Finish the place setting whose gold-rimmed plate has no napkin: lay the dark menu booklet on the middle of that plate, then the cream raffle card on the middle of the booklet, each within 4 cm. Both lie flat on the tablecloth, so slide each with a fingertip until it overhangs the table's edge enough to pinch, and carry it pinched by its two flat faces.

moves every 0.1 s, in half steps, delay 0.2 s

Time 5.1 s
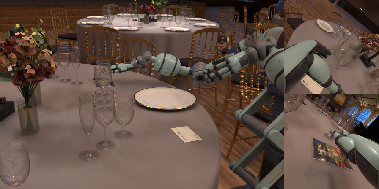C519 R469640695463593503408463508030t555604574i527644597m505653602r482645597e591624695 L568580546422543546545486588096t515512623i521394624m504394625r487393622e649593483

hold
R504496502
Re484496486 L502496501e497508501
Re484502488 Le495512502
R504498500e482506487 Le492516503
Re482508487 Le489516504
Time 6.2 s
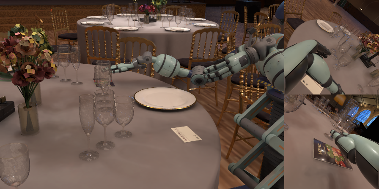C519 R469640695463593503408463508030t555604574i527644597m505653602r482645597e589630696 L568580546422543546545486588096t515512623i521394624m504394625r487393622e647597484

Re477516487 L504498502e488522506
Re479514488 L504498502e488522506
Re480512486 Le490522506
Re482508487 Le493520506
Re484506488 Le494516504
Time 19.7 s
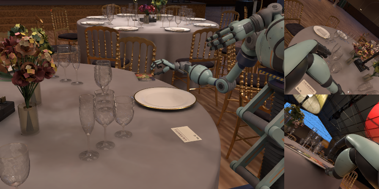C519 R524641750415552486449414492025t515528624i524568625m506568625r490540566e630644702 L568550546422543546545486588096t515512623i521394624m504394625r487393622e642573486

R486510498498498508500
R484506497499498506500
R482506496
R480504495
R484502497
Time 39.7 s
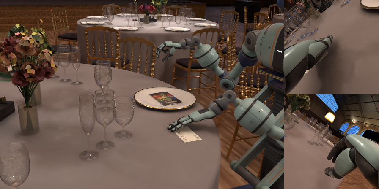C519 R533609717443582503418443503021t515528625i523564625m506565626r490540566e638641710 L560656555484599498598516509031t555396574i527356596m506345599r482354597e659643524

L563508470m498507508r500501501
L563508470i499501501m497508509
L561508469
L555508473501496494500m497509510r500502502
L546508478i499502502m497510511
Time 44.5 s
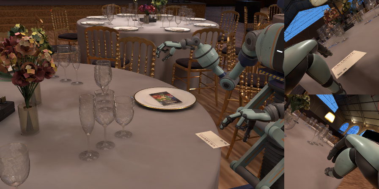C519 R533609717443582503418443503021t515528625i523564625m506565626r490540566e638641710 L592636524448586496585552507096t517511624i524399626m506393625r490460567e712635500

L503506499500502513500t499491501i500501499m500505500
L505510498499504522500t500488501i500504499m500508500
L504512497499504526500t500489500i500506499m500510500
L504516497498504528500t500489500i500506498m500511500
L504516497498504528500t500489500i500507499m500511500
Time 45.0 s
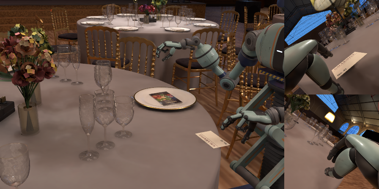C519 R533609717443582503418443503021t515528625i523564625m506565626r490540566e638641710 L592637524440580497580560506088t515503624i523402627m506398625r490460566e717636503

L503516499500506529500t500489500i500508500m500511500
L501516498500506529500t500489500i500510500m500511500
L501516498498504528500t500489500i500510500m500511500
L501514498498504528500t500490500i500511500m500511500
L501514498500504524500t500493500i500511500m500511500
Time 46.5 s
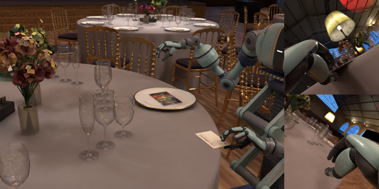C519 R533609717443582503418443503021t515528625i523564625m506565626r490540566e638641710 L585646523409540502540592499023t515470623i523432625m506433625r490460565e720648527

hold
hold
Lt500497501i500502500m500503501
Lt500496500i500506499m500504500
Lt500495500i500506500m500505500
Lt500495500i500505500m500505500
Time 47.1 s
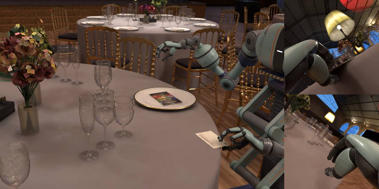C519 R533609717443582503418443503021t515528625i523564625m506565626r490540566e638641710 L583646523409540502540591499028t515475624i523432626m506432625r490460566e719649527

Lt500496500i500505500m500505500
Lt500496500i500506500m500505500
Lt500496500i500505500m500505500
Lt500496500i500505500m500505500
Lt500496500i500506500m500505500
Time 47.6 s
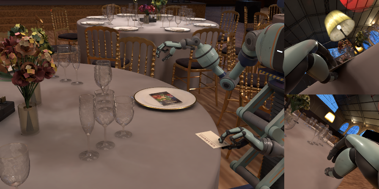C519 R533609717443582503418443503021t515528625i523564625m506565626r490540566e638641710 L583646523409541502541591499013t515468624i524441626m506440625r490460566e719649527

Lt500495500i500506500m500505500
Lt500495500i500501500m500505500
L500500500t500497500i500500499m500501500
Lt501487495i498509496m500506496r500500499
Lt503474488i496517493m499513492r500500497
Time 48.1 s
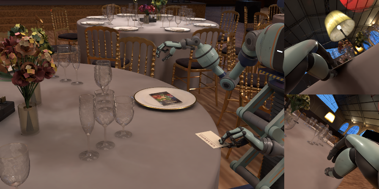C519 R533609717443582503418443503021t515528625i523564625m506565626r490540566e638641710 L583646523409540502540591499002t515463625i524446626m506446626r490460566e718649526

Lt505467482i494521491m498518489
Lt504469483r500500497
Lr500500497
hold
Lt503470484r500500497
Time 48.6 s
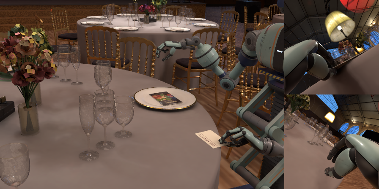C519 R533609717443582503418443503021t515528625i523564625m506565626r490540566e638641710 L583646523408539502539592499000t516459623i526447626m507447625r490460563e718649527

hold
Li492520490r500499497
hold
hold
L504506502499502497500r500499499e488494474
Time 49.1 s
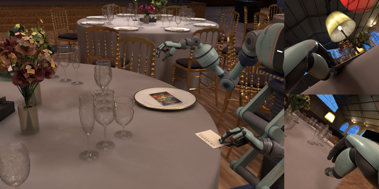C519 R533609717443582503418443503021t515528625i523564625m506565626r490540566e638641710 L583645523408539502539592499000t517459623i526447626m508447625r490460558e718649527

Le487492467
Le488492470
L503504504r500499499
Le485494475
hold
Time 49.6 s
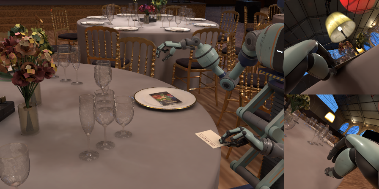C519 R533609717443582503418443503021t515528625i523564625m506565626r490540566e638641710 L583645523408538503538592499000t516459623i525447626m508447625r490458557e718648523

L503506504e485492471
Le486490469
L503506504500502496500
Le483492474
Le483488470
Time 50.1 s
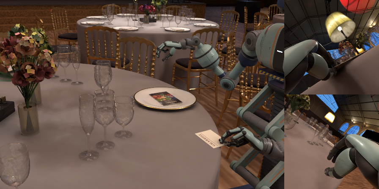C519 R533609717443582503418443503021t515528625i523564625m506565626r490540566e638641710 L583645523408538502538592499000t516459623i524447626m508447625r490457556e719645518

L502504505e483488470
Le481488469
Le480486468
L503504504499502497500e479484466
Le478482463
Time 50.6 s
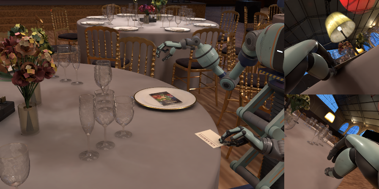C519 R533609717443582503418443503021t515528625i523564625m506565626r490540566e638641710 L583645523408539502539592500000t516459623i524447626m508447625r490457556e718642511

L503506504e475480459
Le472476456
L503504504e470472457
L502504505e467470458
Le466470460
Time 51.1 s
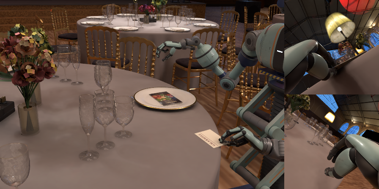C519 R533609717443582503418443503021t515528625i523564625m506565626r490540566e638641710 L583645523408538502538592500000t516459623i524447626m508447625r490457556e714634499

Le465470461
Le462470462
Le462470464
Le462472469
Le462472473
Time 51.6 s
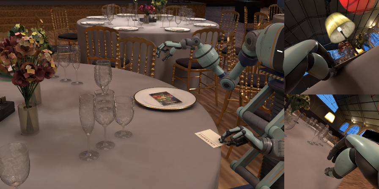C519 R533609717443582503418443503021t515528625i523564625m506565626r490540566e638641709 L583645523408539502539592500000t516459623i524447626m508447625r490457556e709626490

L502504505500504496500e461472475
L502502505e464474478
L501492507e475484488
L499478511499502497500e483492494
L496454518
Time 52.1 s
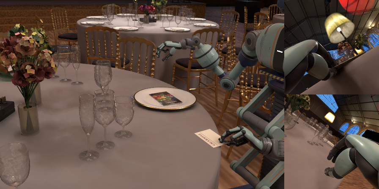C519 R533609717443582503418443503021t515528625i523564625m506565626r490540566e638641710 L583645523408539503539592499000t516459623i524447626m508447625r490457556e702617482

L490432526
L487428538499502502500
L484436548
L479452563
L473466576500502500500
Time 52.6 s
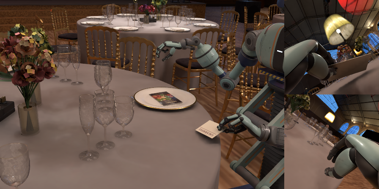C519 R533609717443582503418443503021t515528625i523564625m506565626r490540566e638641710 L581633529408539503539592499000t515458623i524449625m508449624r490457556e700615480

L467480588
L463490597498502499500e415554548
L462496599499502497500
L461498601
L461498601501502498500
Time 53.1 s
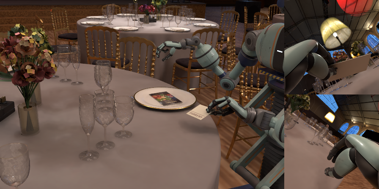C519 R533609717443582503418443503021t515528625i523564625m506565626r490540566e638641710 L572625550408540504540592498000t515458623i524449625m508448624r490457556e685626489

L461498601499502497500
L462496599499502497500
L464496600499502497500
L463498602
L462498599501502498500
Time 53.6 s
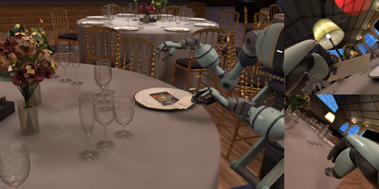C519 R533609717443582503418443503021t515528625i523564625m506565626r490540566e638641710 L560626577410543505542590497000t515458623i524449625m508448624r490457556e664638509

L463500597500502496500e429492575
L464502596500502496500e431484571
L465502592500502496500t504471485i495518491m497516490
L467506588499502493500
L470506583499502493500e455480572
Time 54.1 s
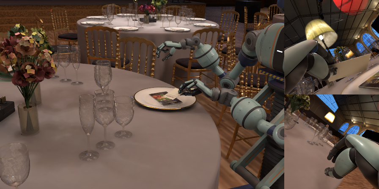C519 R533609717443582503418443503021t515528625i523564625m506565626r490540566e638641710 L549626604411545506545589496000t515458623i524449625m508448624r490457556e646639531

L473506576499502493500e448464555
L480506557501502494500e451458534
L488504534500502496500e461464517
L497500516e478480505
L502498505e490492502
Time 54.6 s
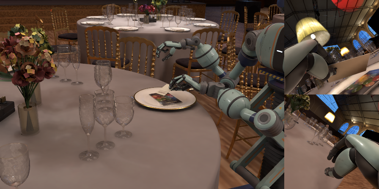C519 R533609717443582503418443503021t515528625i523564625m506565626r490540566e638641709 L541629626414550507550586496000t515458623i523448626m506449624r490457556e634633548

hold
hold
L507508499502500496500t504475487i497517492m499513492e495494496
L510518498501500494500t503480491i498514494m499511494e494492490
L512528497500500491500t503485494i499513495m500508496e492490489
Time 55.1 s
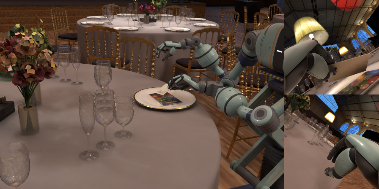C519 R533609717443582503418443503021t515528625i523564625m506565626r490540566e638641710 L540629627414551507551586495000t515458623i523448626m506449624r490457556e632631549

L515534496499500488500t503488496i499511496m501506497e497496492
L514528498499500488500t501489496i497508497m499507496e500500496
L509518500498500490500i497507497m499506497
L506508501t501489496m500504498
Lt500490496i498507497m500503498
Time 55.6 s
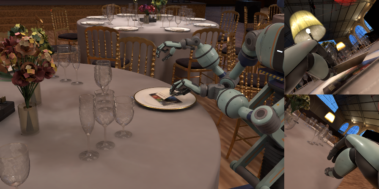C519 R533609717443582503418443503021t515528625i523564625m506565626r490540566e638641710 L543637627420559507559581495000t516461624i525448626m506449624r490457556e631630547

L502500501m500502499
Lt500490497
Lt500492497i498505498
Lt500497499i499501499m500501499
L502498501t500500499i500499500m501500500
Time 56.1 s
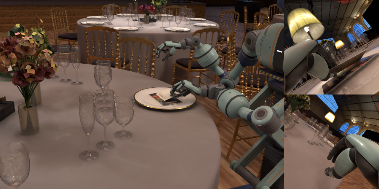C519 R533609717443582503418443503021t515528625i523564625m506565626r490540566e638641710 L544638627420560507560580495000t516462624i525448626m506449624r490457556e631630547

Lt500501500m500499500
Li500499500m500499500
Lt500501500i500499500m500498500
Lt500502500i500497500m500497500
Lt500507500i500492500m500492500r500501503
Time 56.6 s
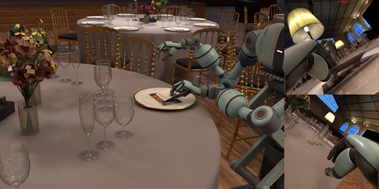C519 R533609717443582503418443503021t515528625i523564625m506565626r490540566e638641710 L544638627421560507560580495001t516464624i525447626m506448624r490457556e631630547

Lt500508500i500489500m500489501r500502506
Li499491500r500503506
Lt500502500r500501506
Li499499500r500500504
Lm500499500r500500503
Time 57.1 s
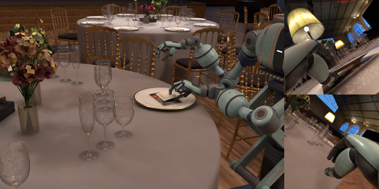C519 R533609717443582503418443503021t515528625i523564625m506565626r490540566e638641710 L544638627421560507560580495020t515471624i524436625m506437625r490460561e631630547

L502498501
L500498500r500500501
L502496501
L506496501
L518494500
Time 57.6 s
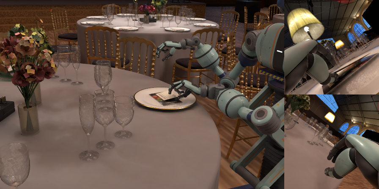C519 R533609717443582503418443503021t515528625i523564625m506565626r490540566e638641710 L543638627421560507560580495021t515472624i523435625m506435625r490460566e631630547

L528494498
L532492498
L532488498
L532472498499498497500
L529450494499498493500t500502500i500498500m500498500e486484487
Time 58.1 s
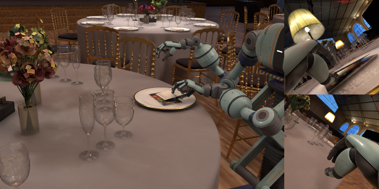C519 R533609717443582503418443503021t515528625i523564625m506565626r490540566e638641710 L548637626421560507560580495021t515472624i523435625m506435625r490460566e633631545

L527426490500500487500t500506500i500494500m500494500e462454478
L524414487499500479500t500509500i500491500m500491500e448432475
L518418486498500477500t500510500i500489500m500489500e454438485
L515426487498500477500t500511500i500489500m500489500e485484508
L513432486498500477500t500511500i500489500m500489500e525544550
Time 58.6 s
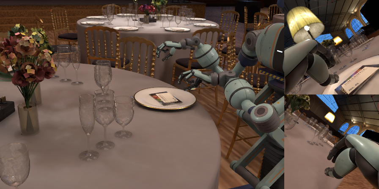C519 R533609717443582503418443503021t515528625i523564625m506565626r490540566e638641710 L555622624427568506568573495032t515477624i523430625m506430625r490460566e627624541

L511442485498500481500t500512500i500489500m500489500e544566580
L507462486498498486500t500511500i500489500m500489500e536548573
L504482491t500511500i500489500m500489500e518520537
Lt500511500i500489500m500489500e506504505
Lt500511500i500490500m500489500
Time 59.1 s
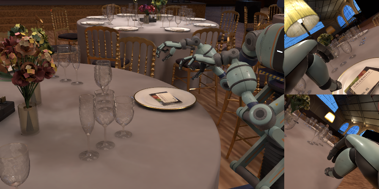C519 R533609717443582503418443503021t515528625i523564625m506565626r490540566e638641710 L559607620443582506581558493067t515494624i524412626m506412625r490460566e631631556

Lt500511499i500490499m500489500
Lt500508499
Li500497499
hold
L502498501
